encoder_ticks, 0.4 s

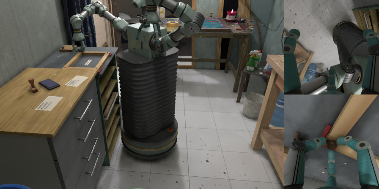R joints -20 120 17 113 -92 89 139, 387 -422 958, 1 0 -100, 71 70 0, 30, tips 0 -23 146, 20 11 145, -20 12 146. L joints 170 58 -123 104 -117 164 -76, 274 358 1211, 0 0 -100, 68 -74 0, 142, tips 0 82 147, 71 -41 147, -71 -41 147. Torso joints 263. Base. Camera 1113 1346 1599, -53 -68 -51, -78 62 -2
1822,3410,2242,3331,998,3056,3626,30,0,-23,146,20,11,145,-20,12,146,3985,2709,653,3229,721,3911,1189,142,0,82,147,71,-41,147,-71,-41,147,263,0,0,2048

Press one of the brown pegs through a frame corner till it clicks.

1832,3416,2242,3326,1005,3066,3617,40,0,-25,147,27,15,147,-23,13,146,3985,2709,653,3229,721,3911,1189,142,0,82,147,71,-41,147,-71,-41,147,263,0,0,2048
